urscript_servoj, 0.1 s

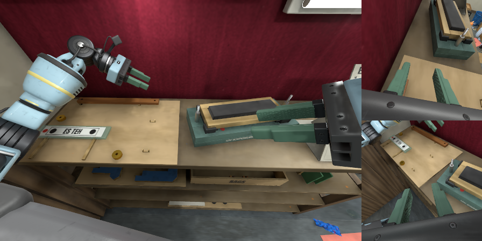R joints 121 61 -62 139 -80 54 13, 389 -89 257, 28 77 -58, 94 -34 -1, 36. L joints 92 44 -37 77 -73 79 -54, 633 241 149, 21 -81 -55, -97 -24 -2, 42. Torso joints 347. Base. Camera 212 16 427, 67 14 -73, 20 -98 0
servoj([2.1091, 1.0614, -1.0799, 2.4195, -1.3909, 0.9487, 0.2345]) # right
rq_move(171) # right
servoj([1.6025, 0.7657, -0.6500, 1.3463, -1.2774, 1.3821, -0.9396]) # left
rq_move(157) # left
set_torso([0.347])
set_base([0.000, 0.000, 0.0000])

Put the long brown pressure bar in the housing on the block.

servoj([1.6016, 0.7879, -0.6297, 1.1970, -1.2297, 1.4805, -1.1098]) # left
set_base([0.000, 0.000, 0.0001])
